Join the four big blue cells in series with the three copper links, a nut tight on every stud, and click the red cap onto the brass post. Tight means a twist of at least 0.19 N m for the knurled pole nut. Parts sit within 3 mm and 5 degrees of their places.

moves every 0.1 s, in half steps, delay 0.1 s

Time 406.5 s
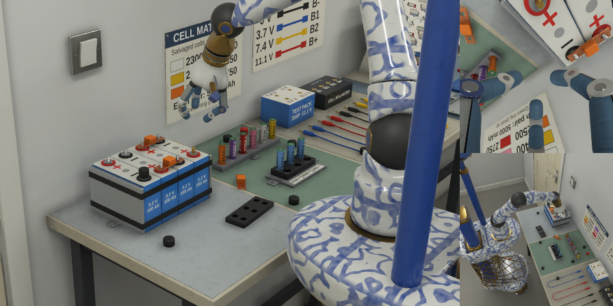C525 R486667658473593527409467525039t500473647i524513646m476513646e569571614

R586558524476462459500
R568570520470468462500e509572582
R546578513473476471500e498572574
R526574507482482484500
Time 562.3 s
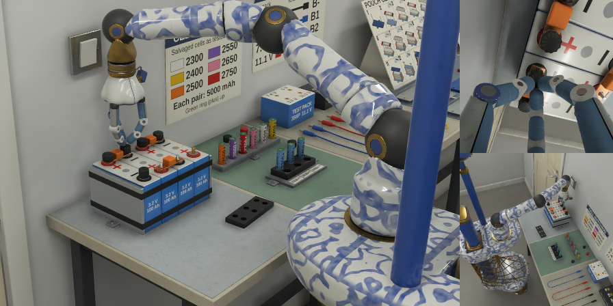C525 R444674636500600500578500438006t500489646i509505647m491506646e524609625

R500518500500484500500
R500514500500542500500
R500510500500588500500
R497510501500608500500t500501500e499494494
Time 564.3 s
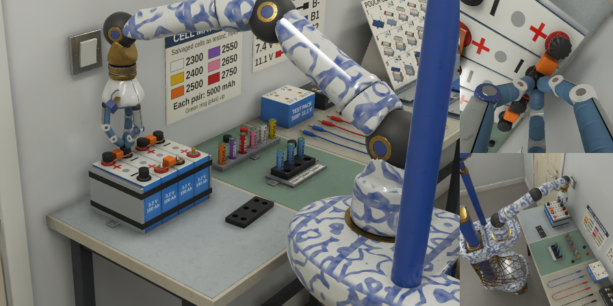C525 R444676636500600501434499575005t500489647i509505646m491506646e521598613

R500510500498612499500
R500512500500612500500i503504502
R500512500500606500500e495496490
R500510500500568500500
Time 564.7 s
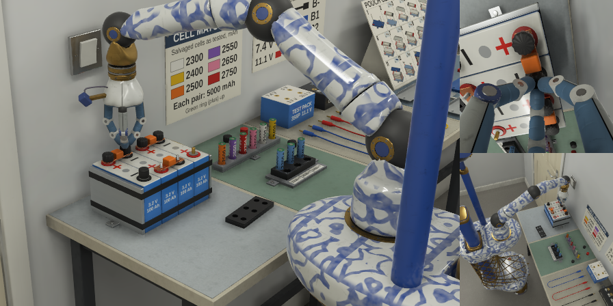C525 R444676636500600501510499600005t500490646i509506646m492506646e519597610

R500510500500526500500m495498502
hold
hold
R500500500m494498502
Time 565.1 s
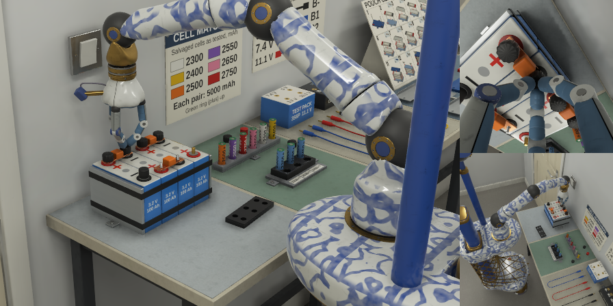C525 R444676636500600501529499596005t500490646i509506646m492506646e519596609

R500492500498494499500i503503502
R500490500500456500500
R500494500500414500500t500499501i500499500m501501500
R500498500500396500500i498497499m504501499
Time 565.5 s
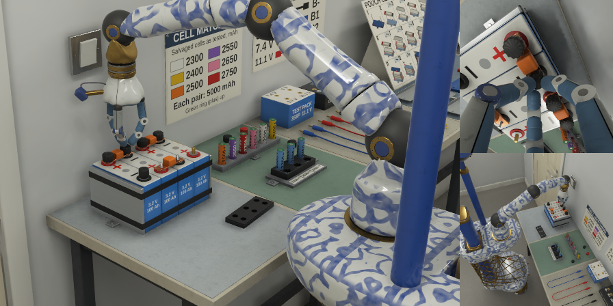C525 R444674636500600501507499600009t500490646i511509648m486504648e519596610

R501500503500392500500t500499500
R502500501500390500500e508512521
R500500500500390500500i499499499m501500499
R499500502500390500500
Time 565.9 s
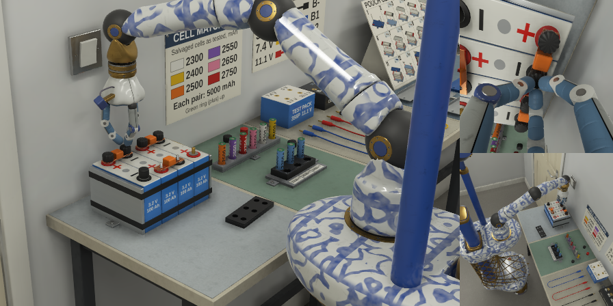C525 R444674636500600500432500573006t500489646i510506647m490505647e521598613

R500498500501390498500
R501500498501390498500
R500500500500390500500
R500500500500390500500e506514520
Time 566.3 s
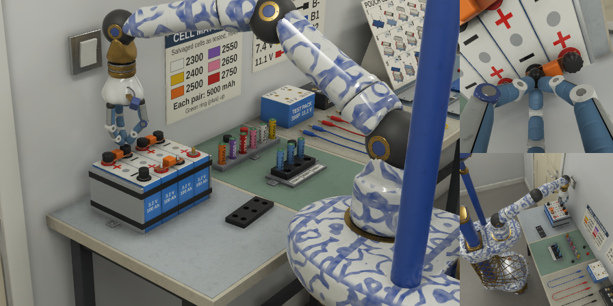C525 R444674636500600501400500500005t500489646i509505647m491505647e522600616

R500500500500390500500
R502502501501390498500
R500500500501390498500
R500500500500390500500
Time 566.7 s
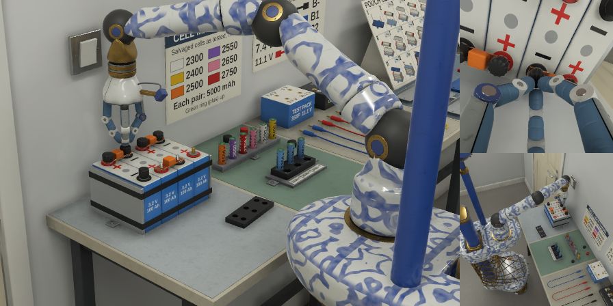C525 R444674636500600501440501420005t500489646i509505647m490505647e523603620

R500500500500390500500
R500500500500390500500e505516515
R500500500500392500500
R502500501500390500500
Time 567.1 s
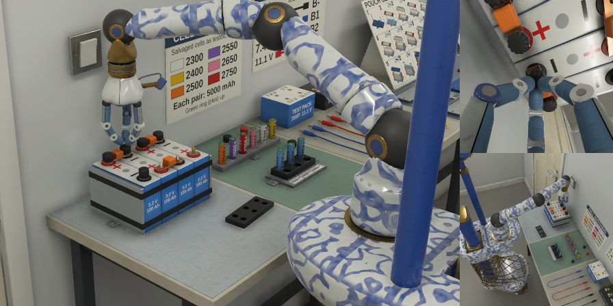C525 R444674636500600500518500402005t500489646i509505647m490505647e524606623

R500500500501390498500
R500500500501390498500e504516509
R500502500500398500500
R503510499500436500500
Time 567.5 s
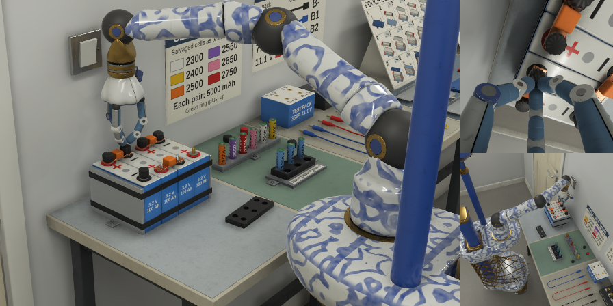C525 R444674636500600500578500438005t500489646i509505647m490505647e524608624

R501518498500484500500
R498514499500542500500
R499512502500588500500
R499512502500608500500e500494496
